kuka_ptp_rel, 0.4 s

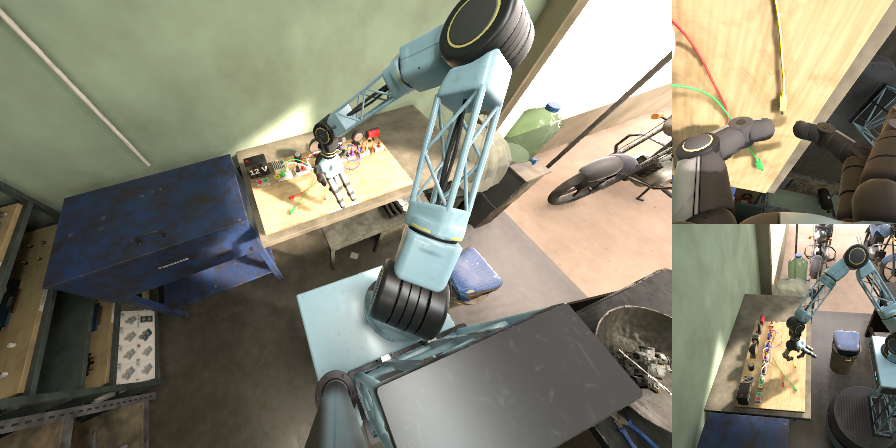R joints 41 46 50 117 133 -43 15, 624 0 93, -5 6 -100, -92 -40 2, 21, tips 0 -23 158, 30 125 157, 0 21 160, -30 125 157. Torso joints 559. Camera 4 181 855, 48 -17 -86, -33 -94 0

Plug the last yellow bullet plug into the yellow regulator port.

PTP_REL {A1 2.02, A2 1.87, A3 1.31, A4 -0.78, A5 1.49, A6 -0.45, A7 -2.62}
GRIP(21.2)
